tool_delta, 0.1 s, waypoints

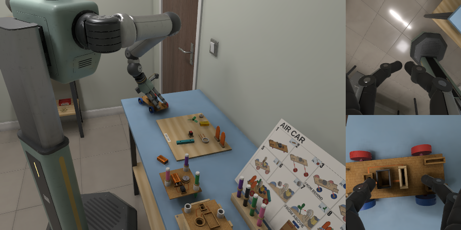R -97 685 1303, 38 89 26, 57 0 -82, 75, tips 0 -55 144, 23 101 130, 0 37 147, -23 102 129. L -556 347 1492, 0 100 0, 80 0 -60, 3, tips 0 11 145, 23 -101 131, 0 -9 146, -23 -101 131. Base. Camera 743, 1 52 86, 100 -2 0

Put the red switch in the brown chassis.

R501566478499490506473t500516501i500501498m500488500r500500500 L500501500500500500501t500500500i500498498m500500500r500498498 B500501500
